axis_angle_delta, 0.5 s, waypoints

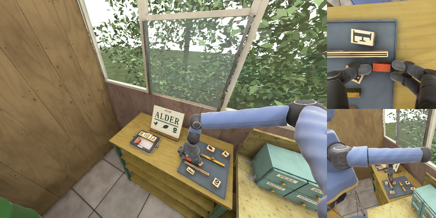R 611 -128 876, -1 0 -100, 48 88 -1, 46, tips 0 -35 159, 15 33 160, -15 33 160. Camera 145 4 1659, 81 10 -58, 12 -99 0

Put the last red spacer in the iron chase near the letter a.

position: 0.0 0.0 -0.2; rotation: 0.41 -0.88 0.22 0.1; gripper: 3.7; thumb: 0.0 0.4 0.0; index: 0.0 -0.5 0.0; middle: 0.0 -0.5 0.0
